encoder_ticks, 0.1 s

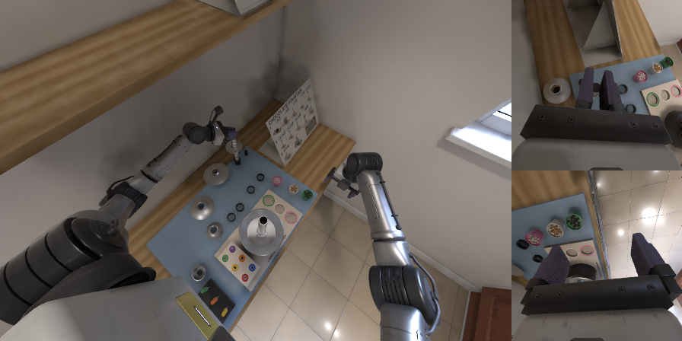R joints 58 5 -58 57 49 -93 41, 628 -45 1030, 0 0 -100, 0 -100 0, 94. L joints -1 42 7 100 67 -45 153, 529 442 1067, 81 -32 -50, -36 -93 0, 13. Torso joints 612. Base. Camera 209 41 1662, 36 30 -88, 64 -77 0
2711,2109,1384,2696,2601,989,2519,94,2034,2528,2123,3191,2809,1537,3787,13,612,0,0,2048

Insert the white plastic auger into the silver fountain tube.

2711,2109,1384,2696,2601,989,2519,94,2035,2530,2125,3195,2808,1533,3793,0,612,0,0,2048
